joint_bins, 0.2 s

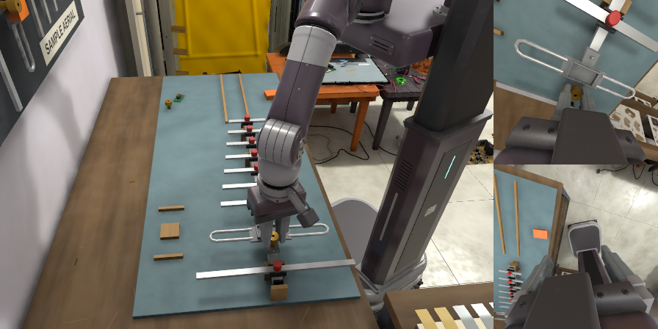R joints -42 37 1 113 0 29 42, 343 67 260, 0 0 -100, 0 -100 0, 94. L joints 123 74 16 46 0 45 -135, -223 632 90, 0 -1 -100, -21 -98 1, 20. Torso joints 830. Base. Camera -612 948 667, 65 -42 -63, -53 -85 2

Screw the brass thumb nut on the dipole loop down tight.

128 128 128 128 128 128 128 255 128 128 128 128 128 128 51 83 128 128 128 128
